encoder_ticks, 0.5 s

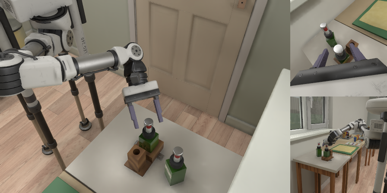R joints 50 109 -92 138 -127 97 116, 704 36 165, 73 -33 -60, -42 -91 -1, 68. Torso joints 593. Base. Camera 1055 -293 780, -51 47 -72, 68 73 -1
2612,3286,1000,3620,602,3151,3368,68,593,0,0,2048

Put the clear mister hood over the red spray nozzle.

2620,3332,1152,3648,743,3215,3357,70,593,0,0,2048
